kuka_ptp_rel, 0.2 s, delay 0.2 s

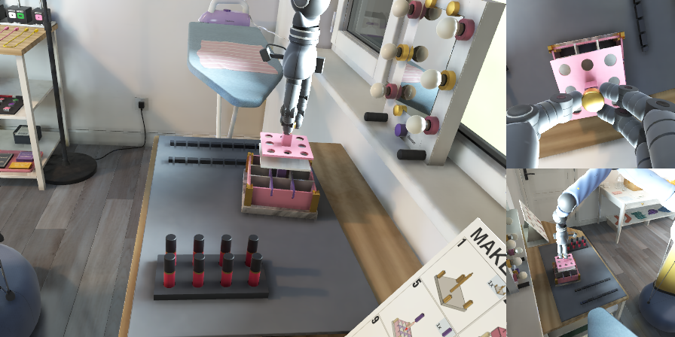R joints -9 119 -17 86 -64 30 67, 535 -906 972, 0 0 -100, 91 41 0, 18, tips 0 -21 176, 15 21 178, -15 19 177. Torso joints 609. Base. Camera -219 -1343 1337, 71 49 -50, 61 -78 11

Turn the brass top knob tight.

PTP_REL {A1 1.12, A2 -2.56, A3 2.63, A4 -0.64, A5 -4.15, A6 -2.62, A7 20.68}
GRIP(3.3)
